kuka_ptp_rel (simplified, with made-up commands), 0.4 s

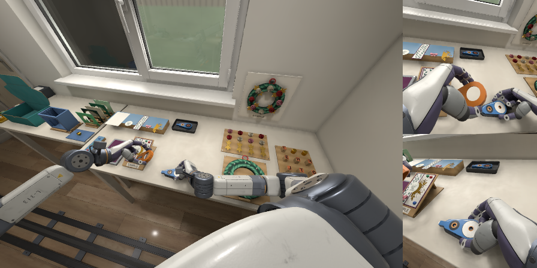R joints 13 39 -58 121 -17 -65 123, 465 -86 780, 39 56 -73, 81 -58 -1, 27, tips 14 17 124, 15 73 125, 7 45 63, -10 43 56, -22 42 51. L joints 60 42 -75 97 -86 36 -154, 537 15 902, -33 -63 -71, -89 47 0, 52, tips 16 -12 124, 24 -79 125, 7 -79 125, -10 -43 56, -22 -42 50. Torso joints 679. Base. Head -28 46. Camera 120 -38 1392, 61 -33 -72, -47 -88 0

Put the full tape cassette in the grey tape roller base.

R: PTP_REL {A1 -0.13, A2 0.00, A3 -0.02, A4 0.00, A5 -0.32, A6 0.12, A7 0.13}
R: GRIP(39.9)
R: SET_thumb({thumb_x 0.8, thumb_y -11.0, thumb_z 0.5})
R: SET_index({index_x 0.4, index_y 14.1, index_z 0.5})
R: SET_middle({middle_x 0.0, middle_y -1.5, middle_z 6.1})
R: SET_ring({ring_x 0.4, ring_y 0.0, ring_z 3.0})
R: SET_little({little_x -0.2, little_y -0.6, little_z 2.3})
L: PTP_REL {A1 0.02, A2 0.05, A3 -0.02, A4 0.11, A5 -0.08, A6 -0.02, A7 0.10}
L: GRIP(36.2)
